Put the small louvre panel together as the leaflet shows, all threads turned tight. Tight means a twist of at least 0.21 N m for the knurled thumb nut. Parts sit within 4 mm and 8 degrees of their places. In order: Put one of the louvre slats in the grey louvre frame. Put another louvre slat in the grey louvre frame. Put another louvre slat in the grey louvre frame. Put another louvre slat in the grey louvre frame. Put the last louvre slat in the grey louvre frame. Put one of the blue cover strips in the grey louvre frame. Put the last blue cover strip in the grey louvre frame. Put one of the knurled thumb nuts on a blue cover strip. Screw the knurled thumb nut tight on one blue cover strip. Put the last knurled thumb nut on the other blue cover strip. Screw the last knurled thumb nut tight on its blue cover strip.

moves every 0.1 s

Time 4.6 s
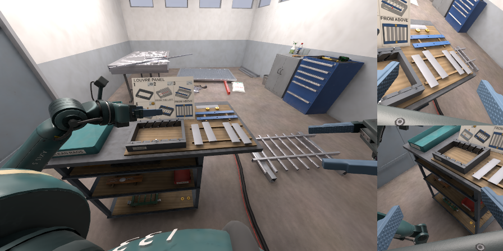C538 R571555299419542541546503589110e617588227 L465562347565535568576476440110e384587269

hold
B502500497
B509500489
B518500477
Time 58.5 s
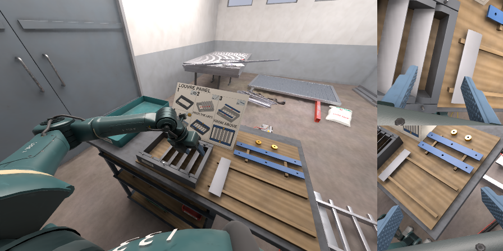C538 R616567273472570566593504536110e616585190 L508608333542590515585468457062e410562316

L538517470507500515500
L538519470507500515500
L537520471508500514500
L535519473507500513500
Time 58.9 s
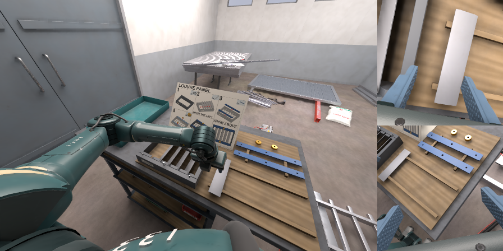C538 R616567273472570566593504536110e616585190 L523615321522594525589491455062e438566324

L522512482504500509500
L508504493
hold
L499500500500500499500
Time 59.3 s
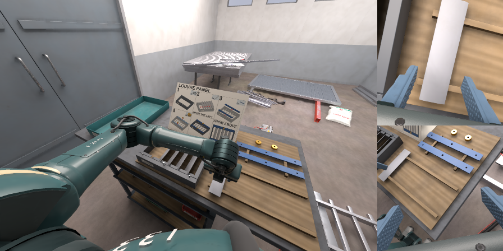C538 R616567273472570566593504536110e616585190 L529618316514595529589500455062e450567324

hold
hold
L507511512
L513522522500501500500
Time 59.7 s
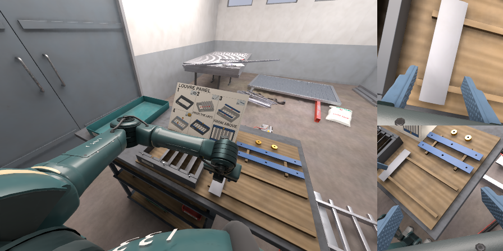C538 R616567273472570566593504536110e616586190 L530620318515594529589500455062e450568324

L514526525
L512523521500501500500
L507520515
L504516508500500500460
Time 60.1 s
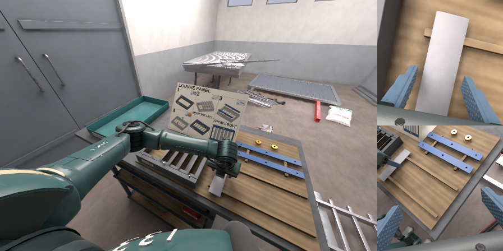C538 R616567273472570566593504536110e616586190 L535630327515595529589500454062e453571322

L502509503500500500460
L501504501500500500460
L500502500500500500460
L500502500500500500490
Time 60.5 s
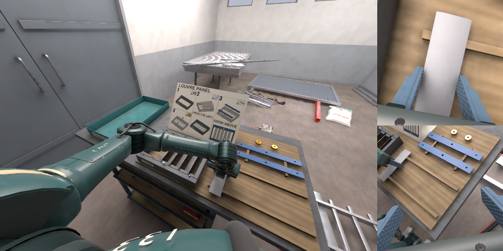C538 R616567273472570566593504536110e616586190 L535632328514595529589500454047e453572322

L500502500500500500490
L499502500500500500490
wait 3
L500493500
L498483500500500499500
L491469504498500497500e483484507
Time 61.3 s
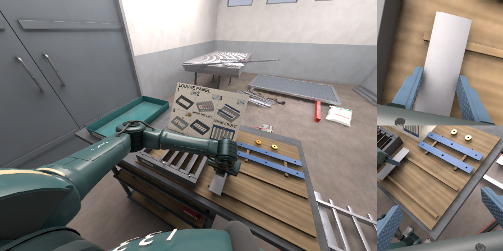C538 R616567273472570566593504536110e616586190 L535628327515595528589499454047e453571322

L480463507496501494500e467480508
L468465511494501490500
L458473514492501486500
L452480516491501485500
